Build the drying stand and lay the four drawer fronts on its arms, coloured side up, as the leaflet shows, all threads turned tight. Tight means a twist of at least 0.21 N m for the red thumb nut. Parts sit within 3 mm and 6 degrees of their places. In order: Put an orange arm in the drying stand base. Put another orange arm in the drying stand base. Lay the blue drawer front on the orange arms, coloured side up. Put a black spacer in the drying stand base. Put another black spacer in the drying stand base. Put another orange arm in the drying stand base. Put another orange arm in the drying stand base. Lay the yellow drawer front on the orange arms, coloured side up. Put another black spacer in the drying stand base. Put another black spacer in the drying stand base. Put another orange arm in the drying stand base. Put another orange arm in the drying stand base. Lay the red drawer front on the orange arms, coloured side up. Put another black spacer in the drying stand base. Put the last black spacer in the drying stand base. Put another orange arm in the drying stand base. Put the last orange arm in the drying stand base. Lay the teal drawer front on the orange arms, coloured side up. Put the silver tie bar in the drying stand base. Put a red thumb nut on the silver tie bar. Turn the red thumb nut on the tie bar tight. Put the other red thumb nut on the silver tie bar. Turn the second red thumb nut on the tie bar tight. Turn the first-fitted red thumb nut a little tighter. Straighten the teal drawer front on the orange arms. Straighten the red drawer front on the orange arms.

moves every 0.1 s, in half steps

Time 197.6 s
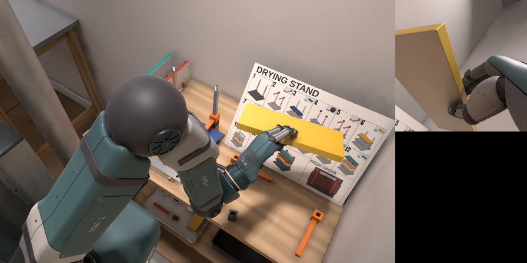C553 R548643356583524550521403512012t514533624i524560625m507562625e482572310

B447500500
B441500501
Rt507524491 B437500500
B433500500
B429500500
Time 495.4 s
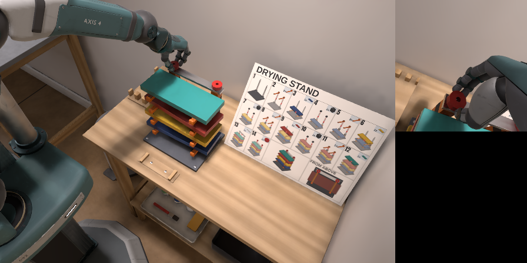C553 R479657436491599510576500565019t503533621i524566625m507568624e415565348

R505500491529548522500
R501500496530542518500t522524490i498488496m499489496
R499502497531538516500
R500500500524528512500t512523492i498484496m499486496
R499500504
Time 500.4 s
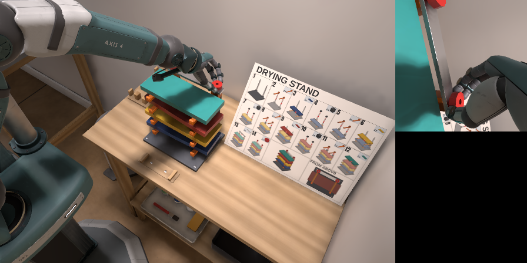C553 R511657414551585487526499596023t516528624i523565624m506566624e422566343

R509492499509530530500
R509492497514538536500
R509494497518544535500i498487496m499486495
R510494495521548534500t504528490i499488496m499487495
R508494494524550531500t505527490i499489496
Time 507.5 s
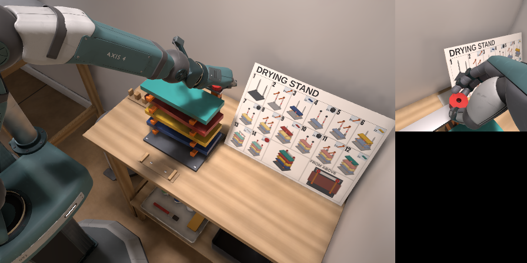C553 R512656414500585553600500501022t511529623i525564625m506569625e423565340

Rt506510498i499495499m500494499
Rt500499500i500501500m500501500
Rt500497500i500503500m500503500
Rt500496500i500504500m500504500
Rt502491500i500510499m500509500
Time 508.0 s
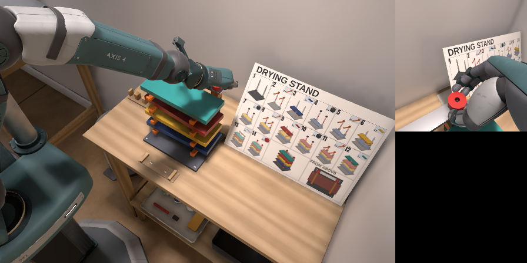C553 R512656413500585553600500500031t510525623i525569626m507573625e423565340

Rt504492501i499510499m500507500
Ri499506500m500501500
R501500498498498499500i499501501
R500498500485482489500
R499498504465460478500t501500500i500499500
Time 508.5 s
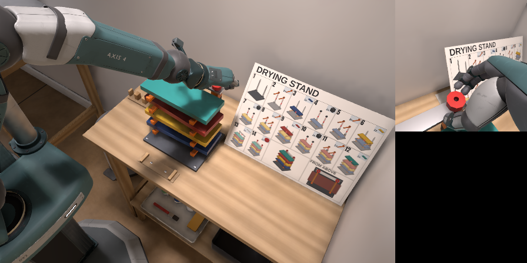C553 R512656413500588547600496508043t514518624i524576626m507576625e424565340

R498498506453444470500
R499498508450440467500
R498498508452440468500
R496498507451438470500
R494500504452438468500
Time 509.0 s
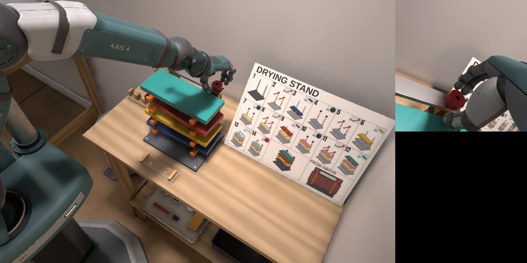C553 R512657413512599506577486562043t515518624i524576625m507576625e424566342

R494502504452438468500
R493502502453438468500
R493502502455438469500
R495500503469456478500
R497500501486480491500
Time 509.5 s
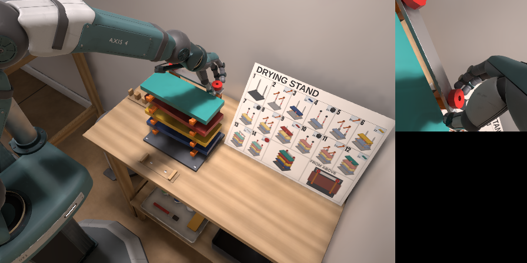C553 R512657413539591485537500593043t515518624i524576625m507576625e424566343

hold
R500500500500500500500
R500500500t500503501i500496500m500497501
Rt500511501i500488500m500489501
Rt500512500i500488500m500488500
Rt500501499i499498499m500500499
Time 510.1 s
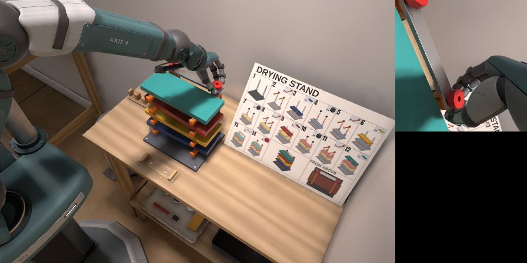C553 R512657413539591484537500593028t515527625i525570626m507569626e424567344

Rt501506497i498496498m499498497
Rt502517494i498491497m499493496
Rt503527490i498484496m499487495
Rt503523491
Rt503525491i498482495m500485495
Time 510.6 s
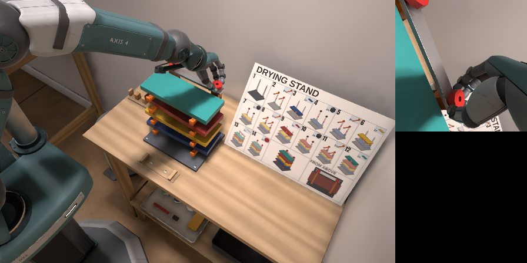C553 R512657413539591484537500593023t515531623i524570625m506569624e424567344

R502496501505512510500
R503494503512526523500
R506494502516536528500t503526490
R506496500518542529500
R505496497521544528500
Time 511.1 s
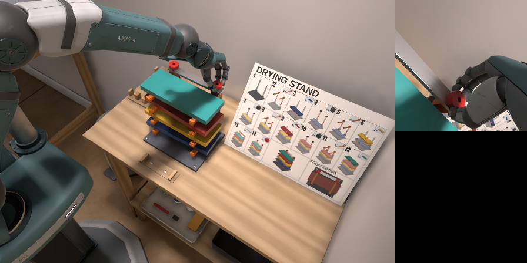C553 R512657414515598488561500579022t511530623i525567625m507566624e426568345

R505494497523546526500t507527489i497486495
R506494495526548523500
R506496495529550522500t511527490i497486496
R504496495529550520500
R502496492530548518500t515527489i497488496
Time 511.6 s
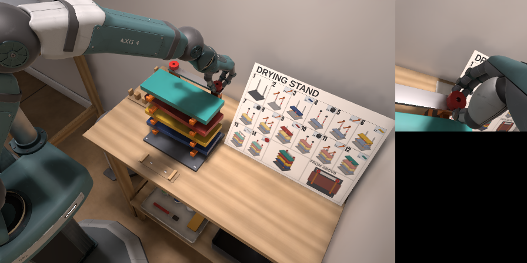C553 R512657414495599510588500547019t505531622i525564625m507566624e427568344

R502498492531546514500t517526490
R501498492534544513500t519525491
R499500491535542509500t521524491
R499500491534538507500t523523491m498487495
R501500492523526505500t524523491
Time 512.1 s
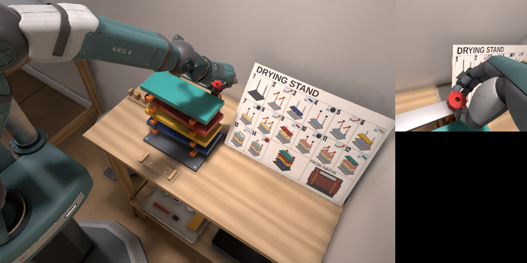C553 R512656414494593537599499516018t503533621i524565625m507567624e425566341

hold
R501500496504504501500t525524491i497486496m498486495
R501500498
hold
Rt520521493i497488495m499488496
Rt509509498i499495498m500495498
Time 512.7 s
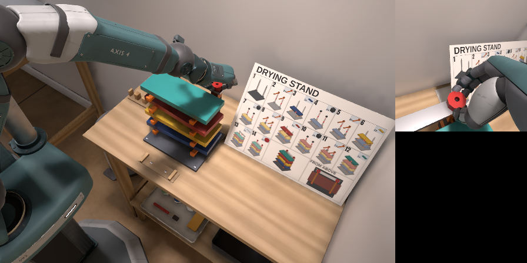C553 R512656413495591542599500511020t505532622i524566625m506567624e424566341

Rt500499500i500501500m500501500
Rt500497500i500503500m500503500
Rt501495500i500505500m500504500
Rt506488502i500509500m500509501
Rt509487502i500507500
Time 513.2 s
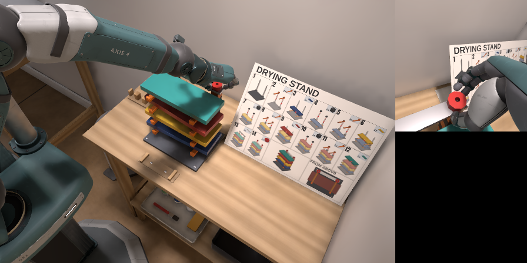C553 R512656413495590542599500511037t507523623i524574626m506575625e424566341

Rt508492502i500503500m500502501
R501500498498498499500t505498501
R499500502487482489500
R499498504471462478500t502501501
R498498506463448471500t501500500
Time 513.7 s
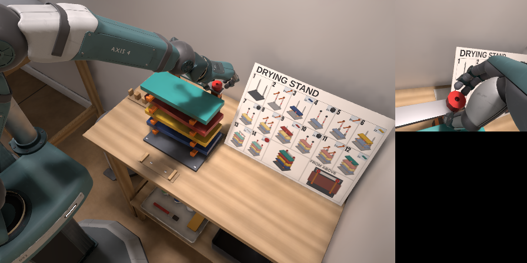C553 R512656413498596529596493529042t514518624i524575626m506575625e424566341

R498498508459444470500t501500500
R496500507459444470500
R496500507459444470500
R494500506459444470500
R494500504460442468500
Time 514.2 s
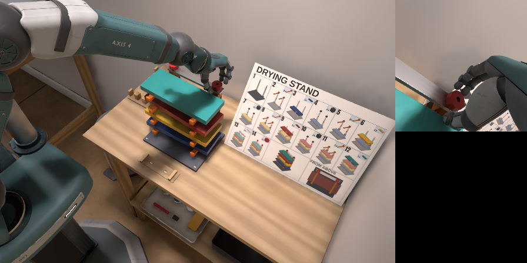C553 R512657414519598497566490574042t515518624i524575626m506575625e424567343

R494502504460442468500
R492502504462444469500
R495502503473462479500
hold
hold
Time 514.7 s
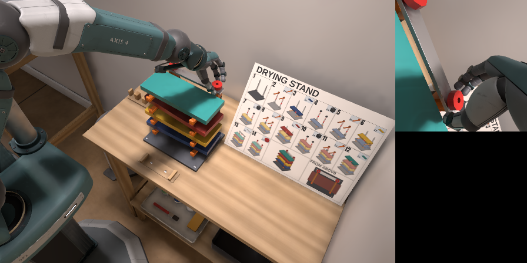C553 R512657414539591485537499593042t515518624i524575626m506575625e424567344

R500500500500500500500
hold
Rt500503500i500496500m500496500
Rt500512500i500487500m500488500
Ri500487500m500488500
Rt500510500i500493500m500494500
Rt501502499i499496499m500498499
